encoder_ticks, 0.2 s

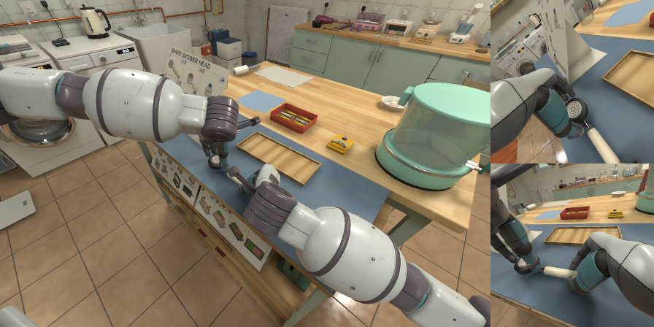R joints 79 21 -74 123 7 -85 116, 611 193 21, 19 61 -77, 95 -30 0, 7, tips 22 37 153, 24 74 154, 9 55 79. L joints 125 61 -106 125 51 -97 121, 650 326 48, 1 0 -100, -56 -83 0, 73, tips 21 -11 153, 33 -104 155, 9 -105 155. Torso joints 361. Base. Head 24 44. Camera 232 33 514, 65 29 -70, 40 -91 0
2945,2282,1207,3448,2126,1080,3363,7,22,37,153,24,74,154,9,55,79,3469,2745,842,3468,2630,944,3430,73,21,-11,153,33,-104,155,9,-105,155,361,0,0,2048,2320,2553

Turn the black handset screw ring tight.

2945,2282,1207,3448,2127,1082,3363,0,23,51,149,26,62,151,9,55,79,3469,2743,839,3468,2625,945,3423,69,21,-14,153,33,-101,155,9,-101,155,361,0,0,2048,2319,2553
